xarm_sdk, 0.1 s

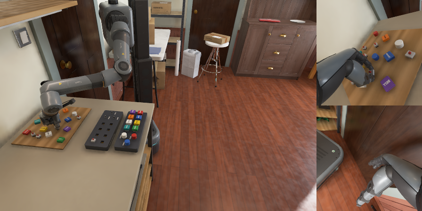R 28 -368 568, -25 1 -97, 97 0 -25, 96, tips 17 -13 122, 29 106 123, 6 107 125, -18 107 121. L 492 489 833, 0 1 -100, -55 83 0, 3, tips 16 -32 123, 25 -60 125, 6 -44 70, -13 -40 62. Base. Camera 271 1337 1468, -30 -76 -58, -93 36 1
right.set_servo_cartesian([28.2, -367.9, 568.4, -165.7, -0.4, 90.0])
right.set_gripper_position(850)
right.move_thumb(16.8, -12.7, 121.9)
right.move_index(29.1, 106.0, 123.5)
right.move_middle(5.6, 107.0, 124.6)
right.move_ring(-18.0, 106.8, 121.1)
left.set_servo_cartesian([492.4, 488.9, 832.6, 179.7, 0.4, -146.4])
left.set_gripper_position(26)
left.move_thumb(15.9, -32.4, 123.2)
left.move_index(24.7, -59.8, 124.8)
left.move_middle(5.6, -44.0, 69.9)
left.move_ring(-13.2, -40.3, 61.9)
base.move(0.0, 0.0, 0.0)

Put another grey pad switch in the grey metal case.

right.set_servo_cartesian([28.1, -367.9, 568.4, -165.7, -0.4, 90.0])
left.set_servo_cartesian([483.6, 493.9, 863.4, 179.7, 0.4, -144.4])
left.set_gripper_position(0)
left.move_thumb(17.9, -41.5, 121.0)
left.move_index(23.7, -50.2, 121.7)
left.move_middle(5.6, -44.0, 66.9)
left.move_ring(-13.2, -40.3, 58.9)
